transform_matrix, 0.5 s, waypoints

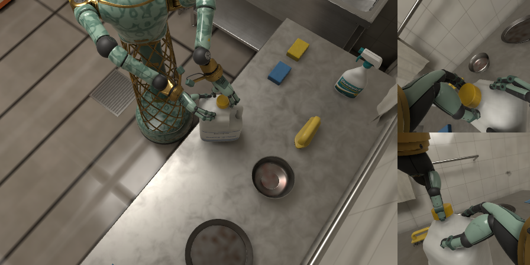R 475 233 1122, 0 89 -45, 99 8 15, 69, tips 25 2 105, 20 80 106, 9 88 104. L 478 280 1165, 1 0 -100, -62 -79 0, 58, tips 13 -4 104, 18 -75 105, 4 -74 105. Camera 994 134 2188, -37 4 -93, 13 99 -1
right matrix: -0.172 0.985 -0.003 0.475 0.445 0.080 0.892 0.233 0.879 0.152 -0.452 1.122; gripper: 0.069; thumb: 0.025 0.002 0.105; index: 0.020 0.080 0.106; middle: 0.009 0.088 0.104
left matrix: 0.786 -0.618 0.006 0.478 -0.618 -0.786 -0.002 0.280 0.006 -0.002 -1.000 1.165; gripper: 0.058; thumb: 0.013 -0.004 0.104; index: 0.018 -0.075 0.105; middle: 0.004 -0.074 0.105

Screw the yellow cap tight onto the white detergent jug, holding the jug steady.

right matrix: -0.151 0.988 -0.033 0.472 0.459 0.099 0.883 0.235 0.876 0.118 -0.468 1.110; gripper: 0.055; thumb: 0.015 0.026 0.104; index: 0.017 0.063 0.107; middle: 0.004 0.071 0.105
left matrix: 0.786 -0.618 0.004 0.482 -0.618 -0.786 -0.003 0.279 0.005 0.000 -1.000 1.163; gripper: 0.028; thumb: 0.013 -0.021 0.104; index: 0.018 -0.070 0.105; middle: 0.004 -0.061 0.105
